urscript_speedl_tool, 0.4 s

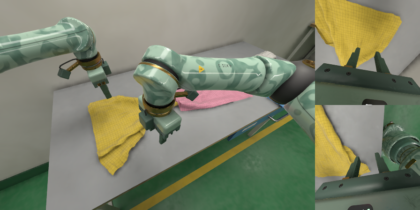R 0 338 193, -2 100 1, 59 2 -81, 42. L -201 341 380, 6 100 6, -47 -2 88, 42. Base. Head 0 48. Camera 622, 0 74 67, 100 0 0

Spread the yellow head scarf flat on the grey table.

speedl(in_tool([-0.133, -0.050, 0.071, 0.02, 0.00, -0.15]), a=5) # right
rq_move(158) # right
speedl(in_tool([0.078, 0.083, 0.064, -0.07, 0.08, 0.05]), a=5) # left
rq_move(158) # left
set_base([0.000, 0.000, 0.000])
set_head([0.00, 0.00])
